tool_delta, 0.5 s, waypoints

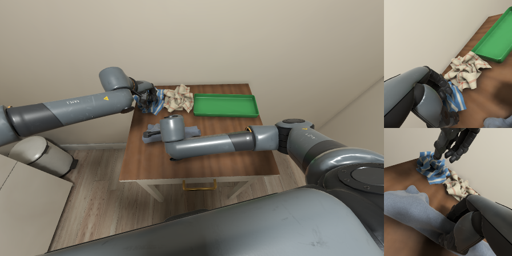R -79 589 365, 0 100 0, -2 0 100, 13, tips 17 31 123, 25 61 124, 6 59 124, -13 56 121. L -187 509 474, 0 100 1, -31 1 -95, 36, tips 16 -21 124, 26 -73 124, 6 -73 125, -15 -73 121. Base. Head -13 56. Camera 1437, 0 83 55, 100 0 0

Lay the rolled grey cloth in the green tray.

R500500500500500500497t500503500i500499500m500500500r500498500 L500500500500500500501t500500500i500500500m500500500r500500500 B500500500
